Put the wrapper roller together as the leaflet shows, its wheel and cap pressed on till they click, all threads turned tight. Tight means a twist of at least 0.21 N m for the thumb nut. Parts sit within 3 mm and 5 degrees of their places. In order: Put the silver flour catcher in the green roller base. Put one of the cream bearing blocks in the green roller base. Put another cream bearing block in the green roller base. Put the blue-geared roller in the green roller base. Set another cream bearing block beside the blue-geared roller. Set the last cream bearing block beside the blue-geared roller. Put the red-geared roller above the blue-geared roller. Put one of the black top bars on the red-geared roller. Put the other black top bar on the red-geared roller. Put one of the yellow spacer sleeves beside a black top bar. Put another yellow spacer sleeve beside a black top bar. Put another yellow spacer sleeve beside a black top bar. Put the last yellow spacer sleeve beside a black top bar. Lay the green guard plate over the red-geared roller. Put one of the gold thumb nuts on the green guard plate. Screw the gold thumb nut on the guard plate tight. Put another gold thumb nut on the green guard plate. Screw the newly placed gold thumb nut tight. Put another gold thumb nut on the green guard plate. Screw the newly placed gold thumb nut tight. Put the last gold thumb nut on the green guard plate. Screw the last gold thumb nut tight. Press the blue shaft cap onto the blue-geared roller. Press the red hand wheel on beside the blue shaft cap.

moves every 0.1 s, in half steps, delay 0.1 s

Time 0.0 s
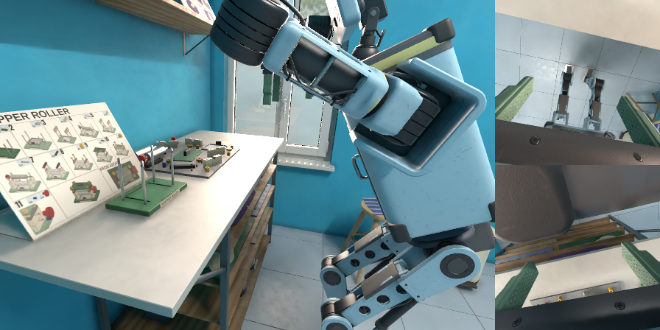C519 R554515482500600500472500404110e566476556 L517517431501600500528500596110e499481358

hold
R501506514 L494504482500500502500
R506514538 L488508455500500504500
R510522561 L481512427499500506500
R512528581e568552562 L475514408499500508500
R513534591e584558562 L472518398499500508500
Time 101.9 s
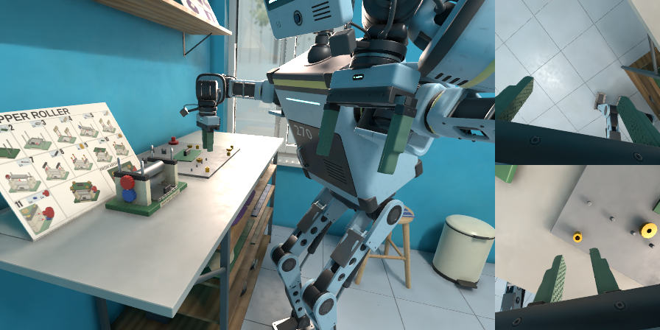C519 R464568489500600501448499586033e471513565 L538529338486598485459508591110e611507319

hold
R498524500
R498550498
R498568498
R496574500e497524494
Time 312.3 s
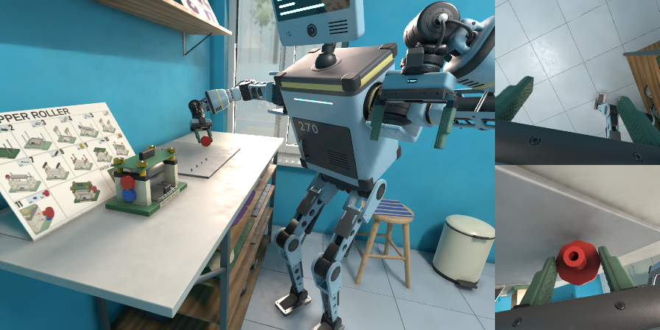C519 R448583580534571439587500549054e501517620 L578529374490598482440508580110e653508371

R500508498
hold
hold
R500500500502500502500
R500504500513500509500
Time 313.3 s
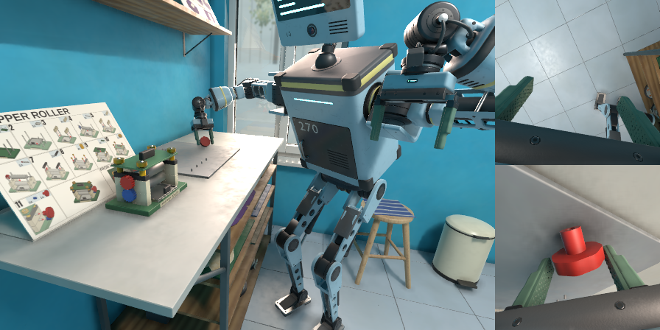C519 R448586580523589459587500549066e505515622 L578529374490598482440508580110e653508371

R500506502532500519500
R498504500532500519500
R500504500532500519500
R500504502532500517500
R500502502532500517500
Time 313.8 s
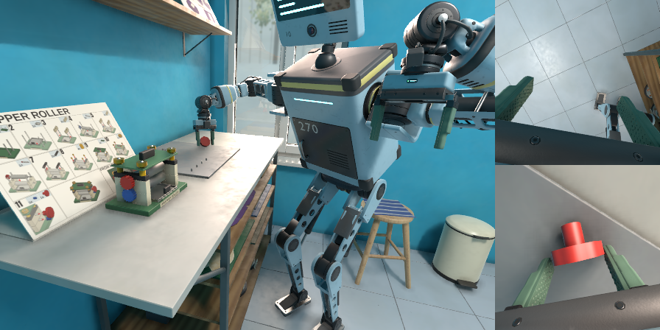C519 R448588580506599489587501550066e508512623 L578529374490598482440508580110e653508371

R498502502532500519500e496500498
R498502502532500519500
R500500502532500519500
R500500502532500519500
R500500500530500517500
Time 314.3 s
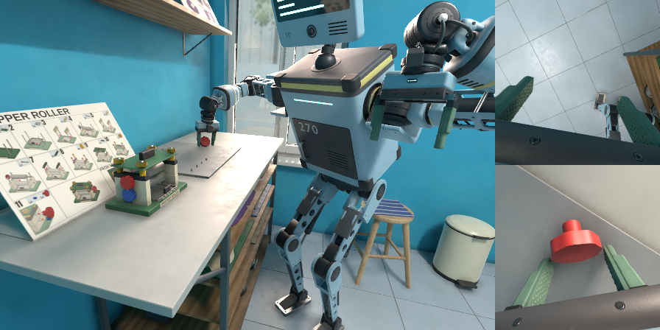C519 R448588581488597519587501550066e506511622 L578529374490598482440508580110e652509371

R500500500517500510500
R500500500506500503500
hold
R500500500
R498500500498500498507
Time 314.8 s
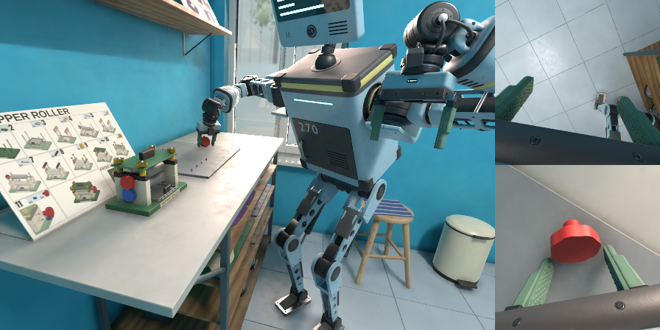C519 R448588581482594530587501550066e503511621 L578529374490598482440508580110e652509371

R498500502489500493500
R497500506481498488500
R497500510477498486500
R497500508475498486500
R497502508474498484500
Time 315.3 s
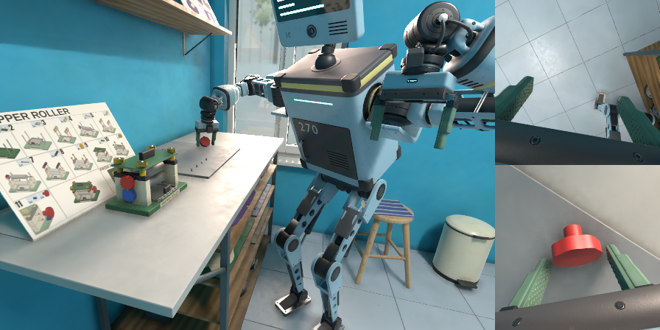C519 R447588583490598516586500551073e506511622 L578529374490598482440508580110e652509371

R495502509476498484500e509510505
R495502509477498486500
R497502508479498488500
R501502506487498491500
hold
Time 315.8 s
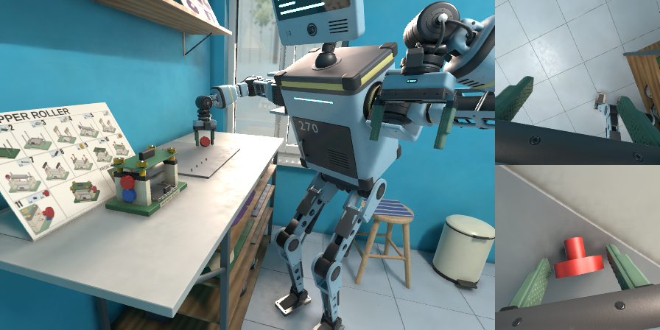C519 R446589585503600495585500552073e508512623 L578529374490598482440508580110e653508371

hold
R500500500500500500460
R500500500500500500460
R500500500500500500460
R500500500500500500460
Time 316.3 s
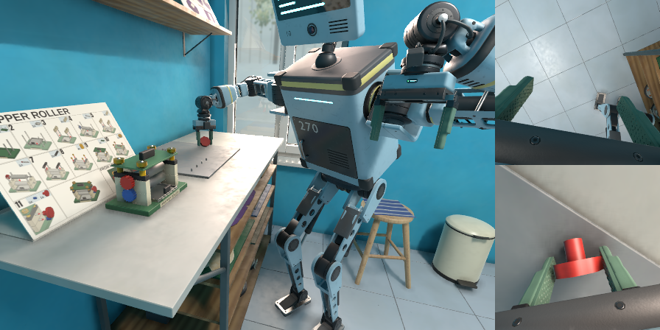C519 R446588585504600493585500553055e508512623 L578529374490598482440508580110e653508371

R500496500500500500490
R500476500500500500490
R500452500500500500490
R501438490500498500500
R500436478500494502500
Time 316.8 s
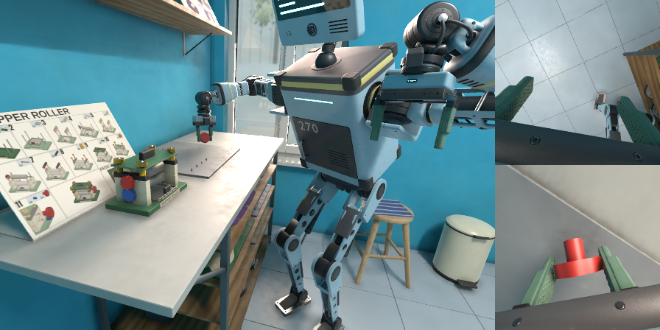C519 R446583585504600494585500553055e510511624 L578529374490598482440508580110e653508371

R497452464501482506500
R495470452499470510500e487510495
R496482440497466512500
R496488434497464512500
R496488432497464512500
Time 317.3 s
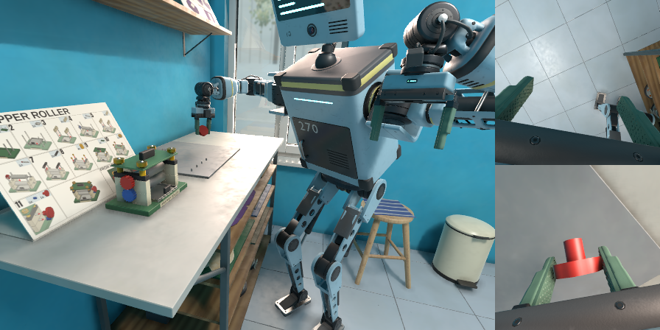C519 R445571572497600493571507570055e508512623 L578529374490598482440508580110e653508371

R495488430497466512500
R497490430497466512500
R498490432499464512500
R496488432497464512500
R495488430497464512500
